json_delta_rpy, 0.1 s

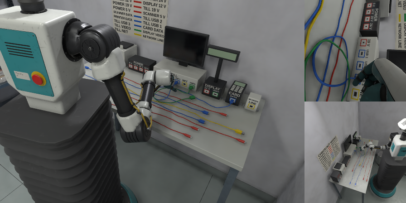R 470 -337 65, 47 -52 -71, 73 68 0, 19, tips 16 23 125, 15 71 125, 6 43 74, -10 40 66, -21 39 59. Base. Camera -527 -478 695, 78 20 -59, 27 -96 3

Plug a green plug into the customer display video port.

{"arm": {"position": {"x": 1.8, "y": -3.5, "z": -2.3}, "rotation": {"roll": 0.2, "pitch": 0.2, "yaw": 0.0}}, "base": {"forward": 9.4, "left": -13.4, "turn_left": -2.1}}
